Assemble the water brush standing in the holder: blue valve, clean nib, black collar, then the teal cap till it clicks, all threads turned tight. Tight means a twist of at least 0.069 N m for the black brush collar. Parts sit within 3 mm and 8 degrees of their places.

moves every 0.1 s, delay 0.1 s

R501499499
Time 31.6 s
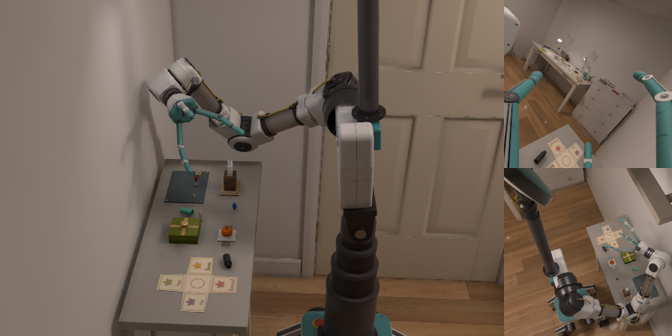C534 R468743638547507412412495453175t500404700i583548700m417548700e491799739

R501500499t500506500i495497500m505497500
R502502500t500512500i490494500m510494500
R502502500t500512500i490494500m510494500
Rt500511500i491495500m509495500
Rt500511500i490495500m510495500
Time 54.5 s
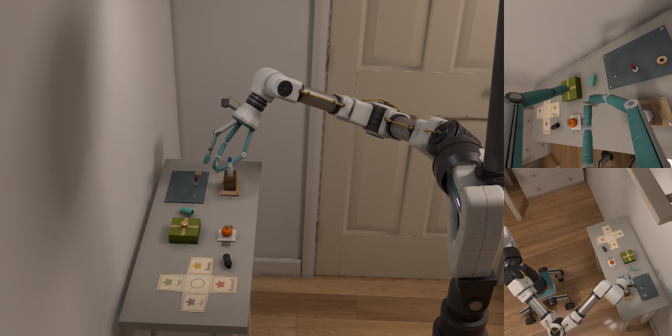C534 R472794688446572456556570544030t500453700i508504700m492504701e597775722

R522483536500505500500e528477513
R515492525
R509502514
R504507505
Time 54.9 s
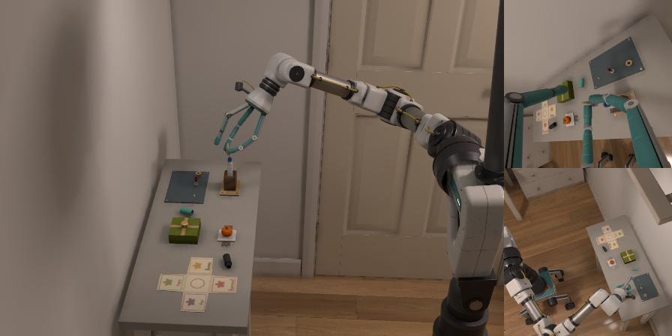C534 R479788702443571459559570540030t500453700i508504700m492504701e607767727

R502506501
hold
hold
hold
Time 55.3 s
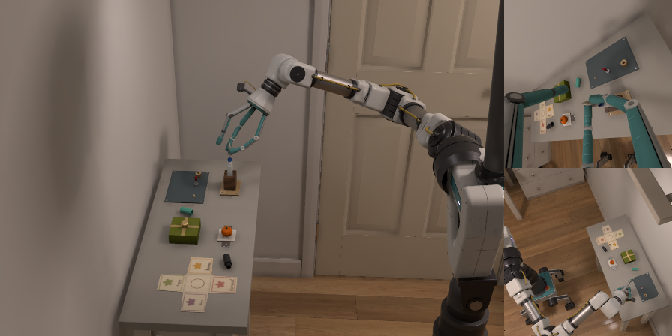C534 R480790704443571460559570540030t500453700i508504700m492504701e609767728

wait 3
R501499498499501499500
R500499498
R500501498499500499500
R500502499
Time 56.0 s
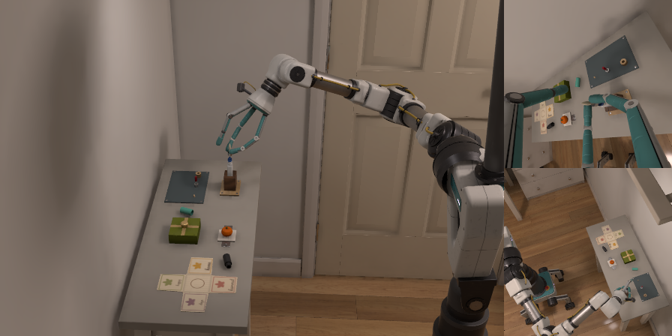C534 R480791704443572459560570539030t500453700i508504700m492504701e609767727

R501503499
R501504499
hold
hold
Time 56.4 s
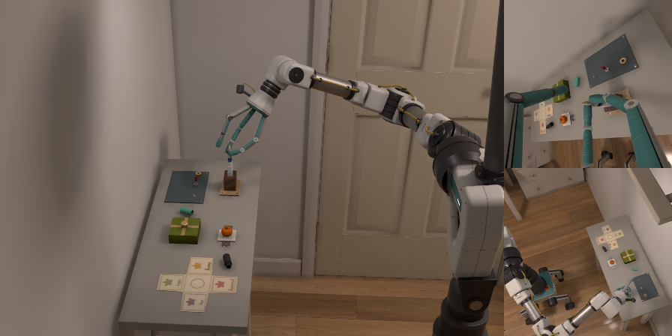C534 R479792704444572459560570539030t500453700i508504700m492504701e608768727

hold
hold
R501500499
R501501499
R501502499
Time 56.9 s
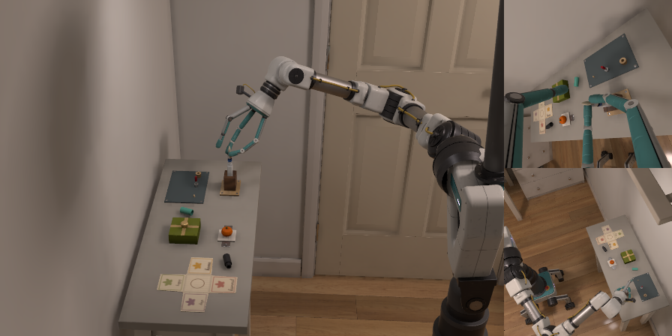C534 R479793704444572459560570539030t500453700i508504700m492504701e608768727

R502502499
hold
hold
hold
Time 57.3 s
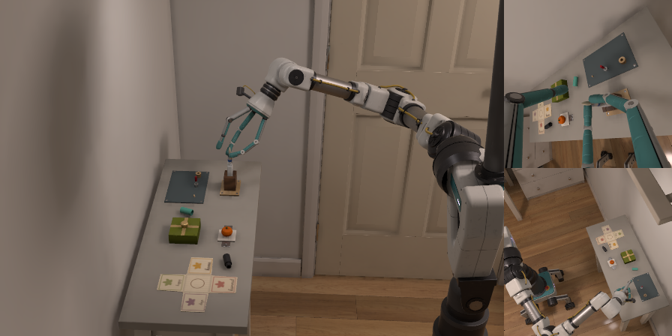C534 R480794704444572459560570539030t500453700i508504700m492504701e609768727

hold
Ri502501500m498501500
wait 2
Ri502502499m498502499
hold
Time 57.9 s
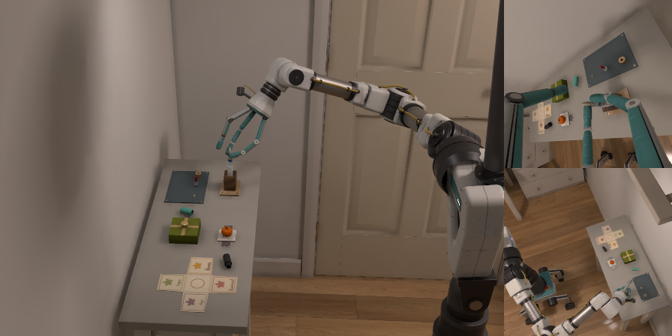C534 R480794704444572459560570539033t500453700i510505700m490505701e609768727

Ri502502499
Ri502502500m498501500
Ri503502500m498501500
Ri503502500
Ri503502500m498501500
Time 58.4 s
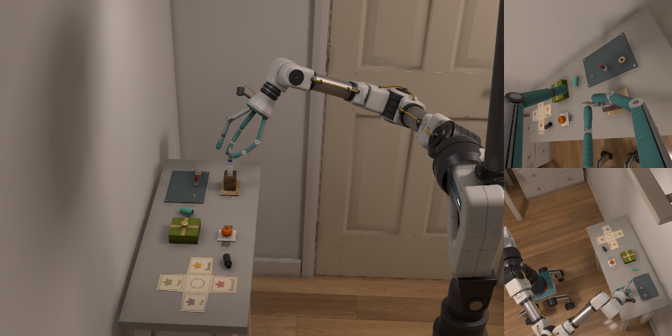C534 R480794704444572459560570539037t500453700i512507699m488507700e609768727

Ri503502500m498501500
Ri503502500m498502500
Ri504502500m497502500
hold
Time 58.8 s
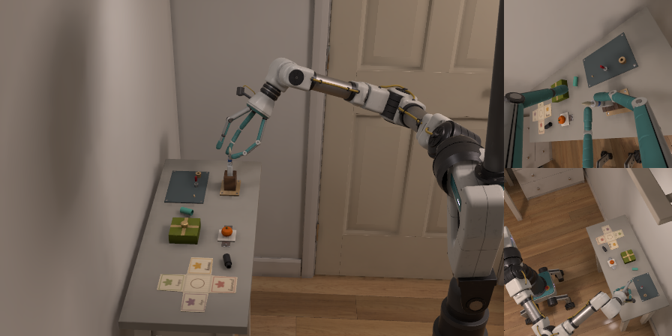C534 R480794704444572459560570539042t500453700i516510699m485508700e609768727

R505496501m497501500
R512492506m497501500
R519488505503499502500
R525487496507495503500
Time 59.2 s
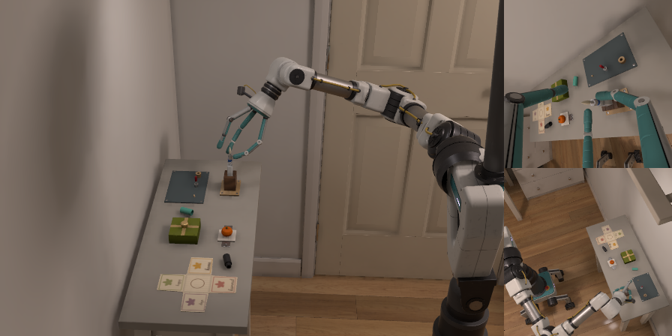C534 R481793704444572459560570539047t500453700i519511699m482510700e610766728

R523491477516487506500
R516497458528478509500
R507503447538469512500
R501506444543464512500
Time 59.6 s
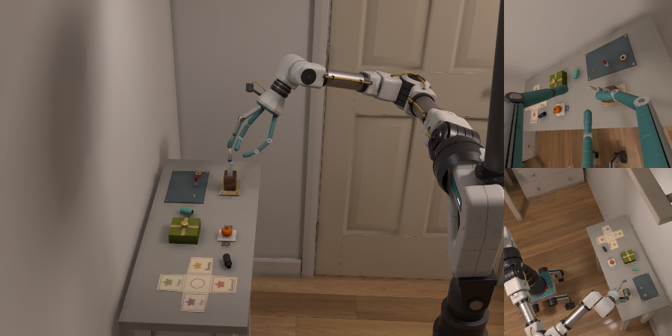C534 R488791700444575464551565556048t500453700i519511699m481511700e618757730

R498507447544461511500
R496506450544460509500
R496505453544459506500
R496505455544458503500
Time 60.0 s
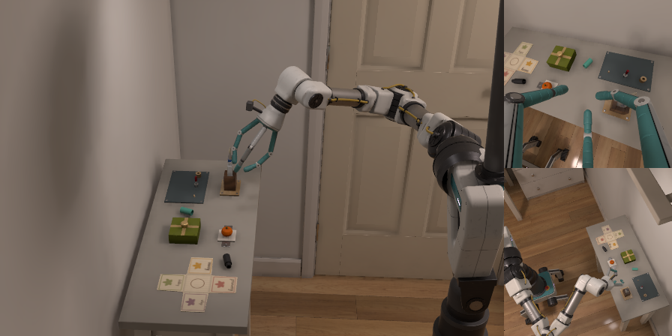C534 R488794684446582479511531595048t500453700i519511699m481511700e608767727

R497505457544458501500
R497506458543457498500
R497505459542456496500
R497505459541456493500
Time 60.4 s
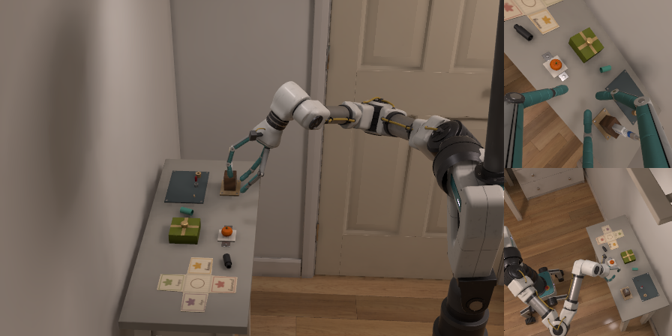C534 R487797671450587497463482591048t500453700i519511699m481511700e590774720

R497505460541455491500e451491474
R497506460540455488500e454472478
R497506460539455485500e455456480
R497506461537455482500e456443478
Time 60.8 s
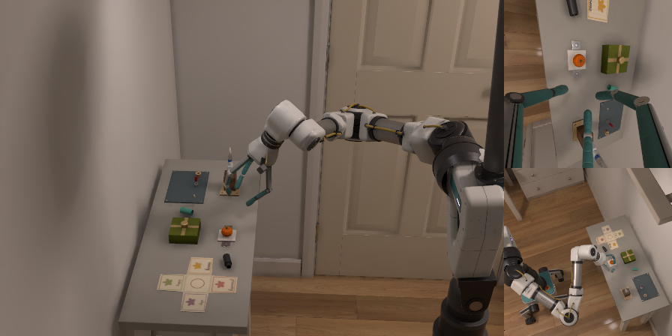C534 R485800659456588515423454545048t500453700i519511699m481511700e573772711

R498507461536456480500e457433474
R497508461535456478500e458425467
R497508462534456475500e459424457
R497508462533457473500e461428447
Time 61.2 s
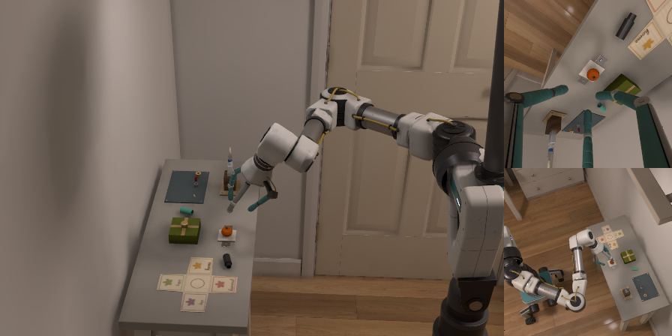C534 R484802646463587531407467482048t500453700i519511699m481511700e557751702

R497507461532458470500e463439438
R497508460531458468500e466446429
R496508457529459466500e469457422
R496508455528460464500e473468417
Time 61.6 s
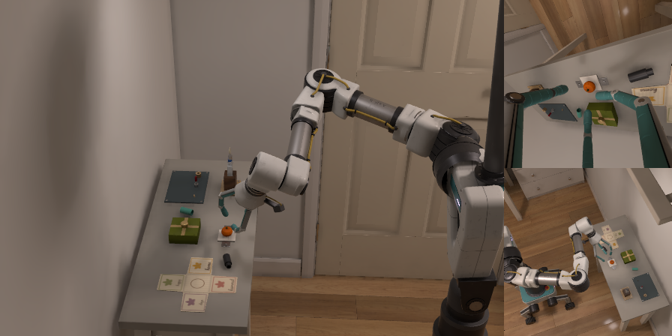C534 R484805635472583548425512435048t500453700i519511699m481511700e544730681

R496509451526461462500e476485415
R496512448524463461500e481492410
R495513449520467463500e486502415
R495513454516474469500e491510426
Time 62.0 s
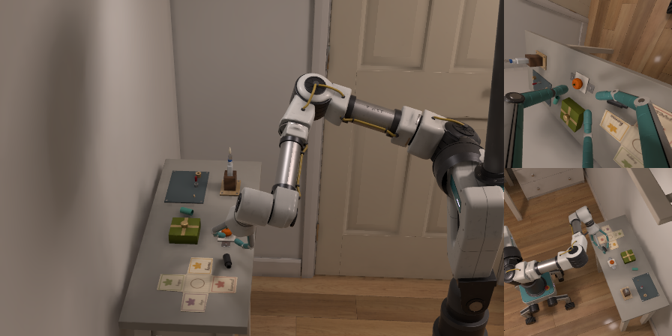C534 R482808620482576562474557422048t500453700i519511699m481511700e535721653

R497514466511482478500
R498515482
R498512495502495495500
hold
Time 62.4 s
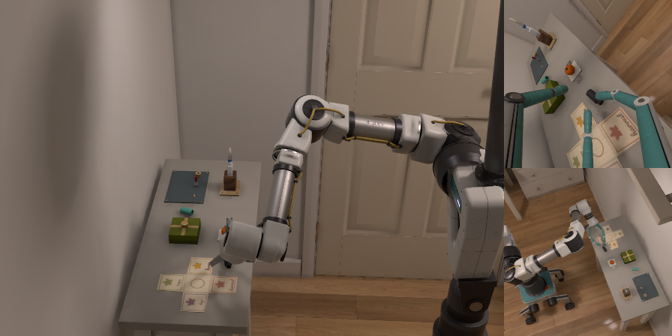C534 R481813608488571570511571430048t500453700i519511699m481511700e533725632

hold
hold
hold
R501503503
R500508507
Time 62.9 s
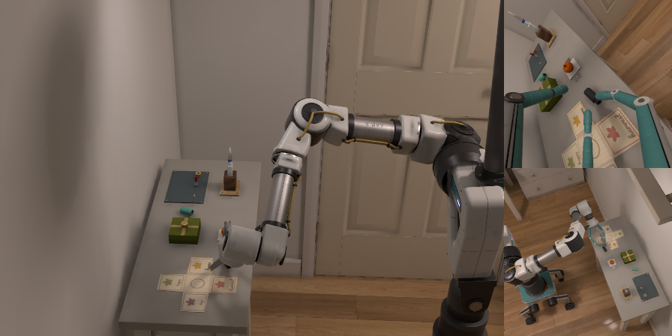C534 R481815609487571570514571431048t500453700i519511699m481511700e532726632

R499512512
R498514514
R499514514
R499512512
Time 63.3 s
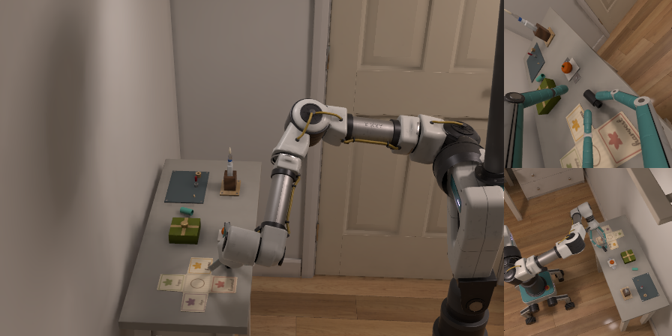C534 R480818612487571569513571430048t500453700i519511699m481511700e532728635

R499510509
R499507507
hold
hold
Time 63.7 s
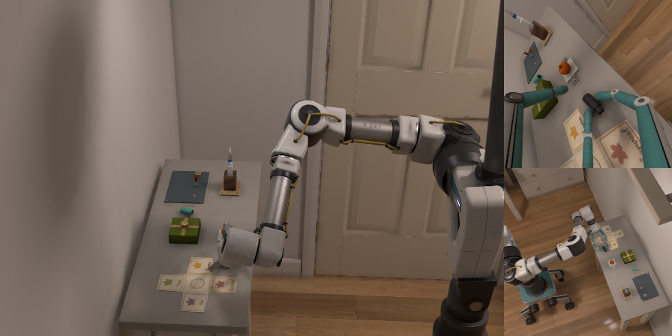C534 R480822616487571569514571431048t500453700i519511699m481511700e532730637

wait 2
Ri498499501m503499501
hold
Ri497498501m503498500
Ri496498500m505497499
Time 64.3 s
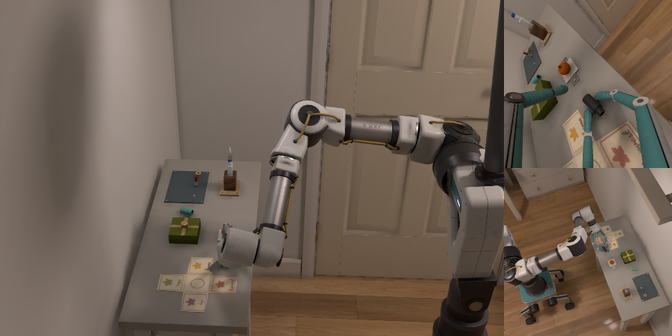C534 R479823616487571569513571431046t500453700i518510700m483510701e531730637

Ri496498499
Ri495497499m504498499
Ri494497499m505498499
Ri494498499m506499499
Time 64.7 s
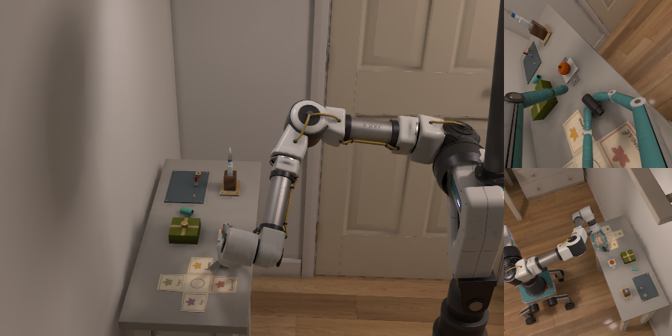C534 R479823616487571569513571431042t500453700i516509700m485508700e531730637

Ri493499498
Rm507500498
Ri492500498
Rm508500498
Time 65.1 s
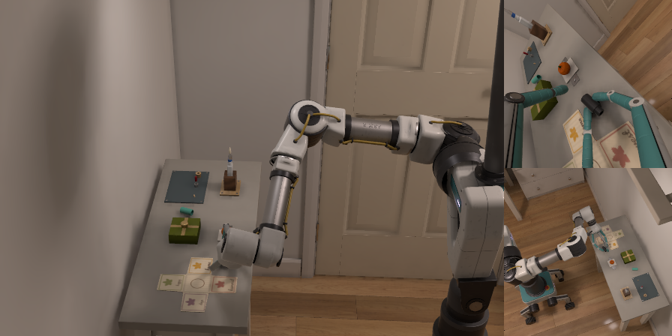C534 R479823616487571569513571431040t500453700i514507700m485508700e531730637

hold
hold
R501490502500501502500
R502481508499502504500
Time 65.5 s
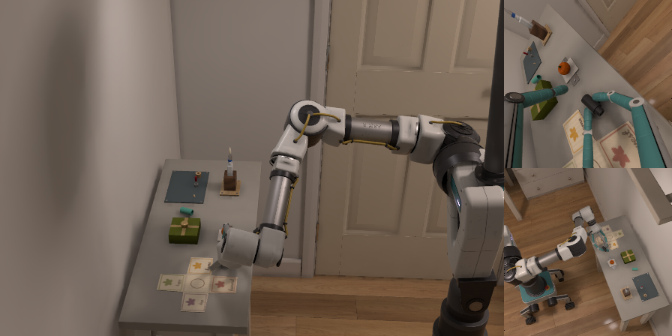C534 R479823616487571569513571431041t500453700i514508700m485509700e531730637

R503473521497506510500e506477526
R504470534494511517500
R504469548491518527500
R505469558487523535500
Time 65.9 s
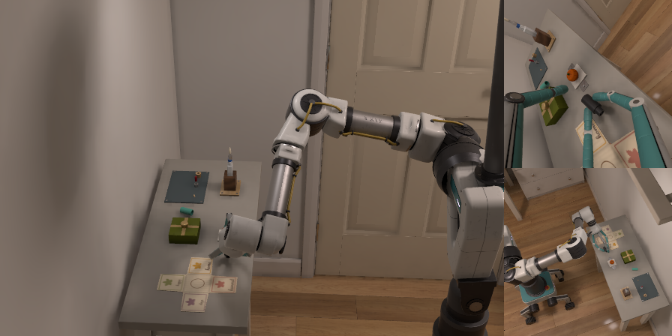C534 R480816622484571568503569428041t500453700i514508700m485509700e533724645

R506470562483528541500
R507470563479531544500e537484584
R506472561476533544500e542493583
R506472559474533544500e548500582
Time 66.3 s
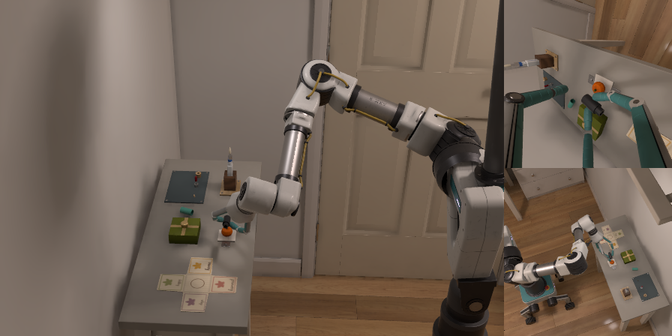C534 R480806642471573562455547424041t500453700i514508700m485509700e542716671

R506474557472533543500e552510579
R506474557470533542500e559519579
R506474557467533540500e565526575
R506473559465533538500e571532570
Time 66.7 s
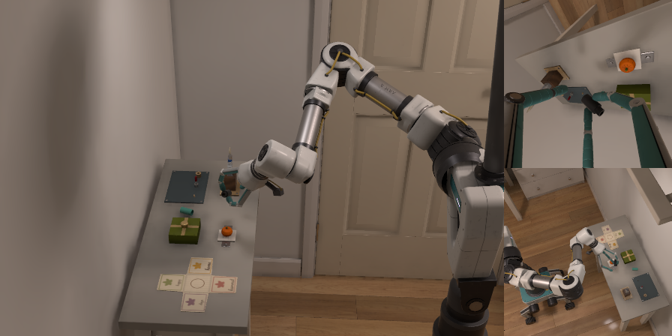C534 R480799658458573553421499439041t500453700i514508700m485509700e559718697

R506472561463532536500e577535563
R506471563463531534500e580537555
R505472563465528530500e578535545
R505474561469524525500e571532534
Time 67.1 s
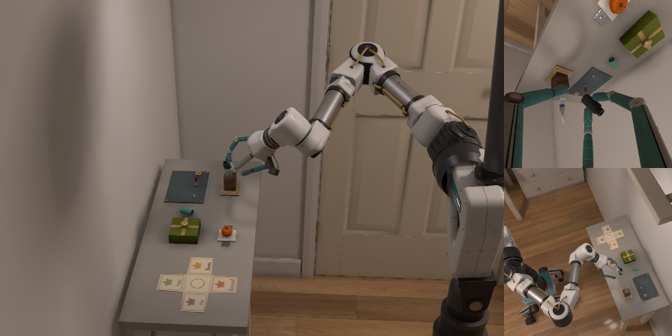C534 R481789680443571540420442489041t500453700i514508700m485509700e583728719

R504480552476517518500e558526523
R503486542483512513500e544520515
R502496528490507507500
R501503515496503504500
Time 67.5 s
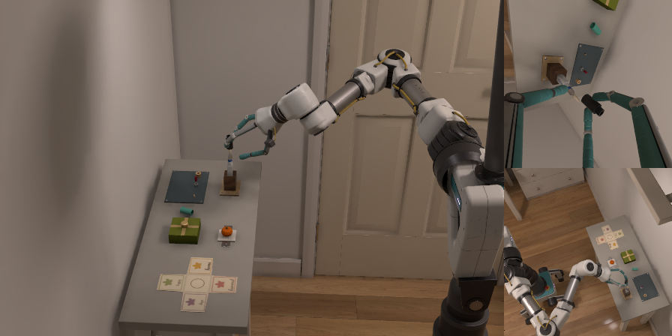C534 R482783697435568533436427524041t500453700i514508700m485509700e603737728

R501505506
hold
hold
R501499499500500500500
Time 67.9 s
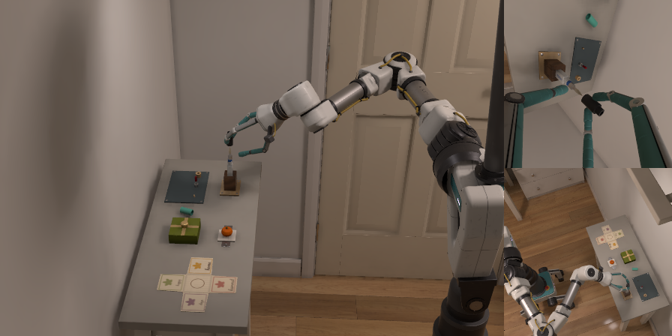C534 R482783703433567532441426531041t500453700i514508700m485509700e607739729

hold
R501499499
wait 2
R501499499499500500500
hold
R501501499
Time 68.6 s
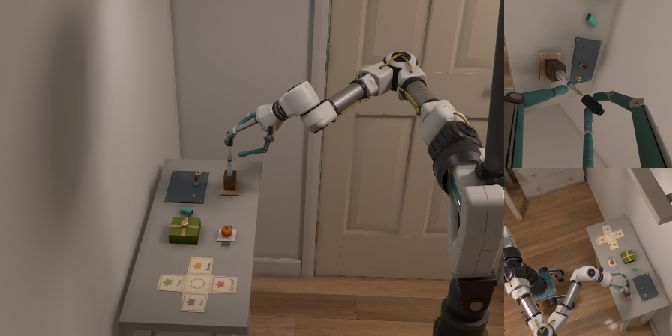C534 R482784703433567532441426532041t500453700i514508700m485509700e607739729

R501503498499500499500
R501506498
R501508498
R501509499
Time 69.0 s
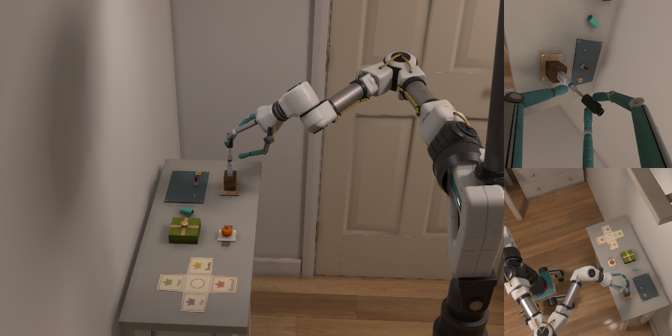C534 R482785703434568531440427532041t500453700i514508700m485509700e607739729

R501510499
R501511499
R502512499
R502512499
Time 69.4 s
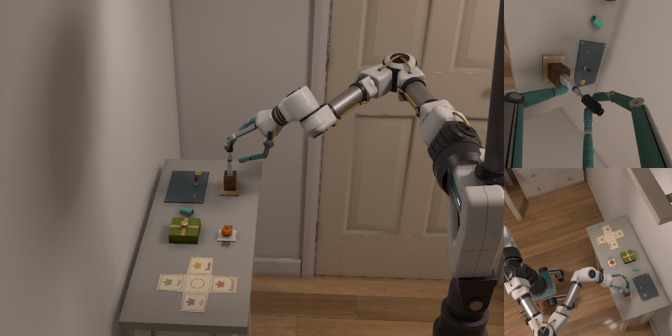C534 R482789703434568531440427532041t500453700i514508700m485509700e607740729

R501510499
R501509498
R501508499
hold
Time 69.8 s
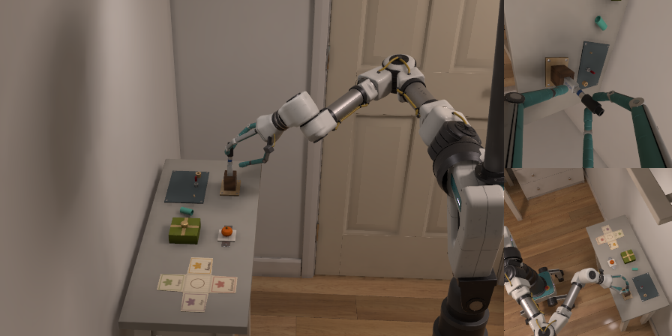C534 R482793703434568531440427532041t500453700i514508700m485509700e607741729

R501501499
hold
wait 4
R501501499500500501500
R500505499
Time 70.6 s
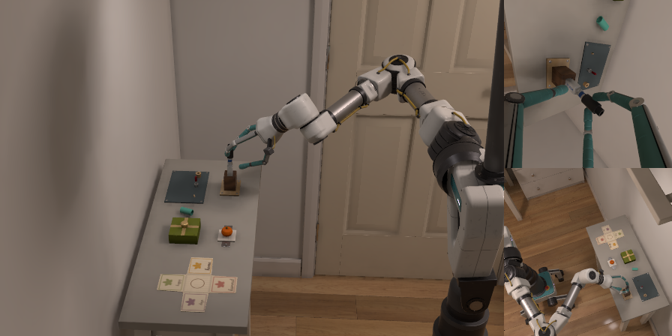C534 R482794703434568531440427532041t500453700i514508700m485509700e607742729

R500509499
R500510498
R501510498
R501508498
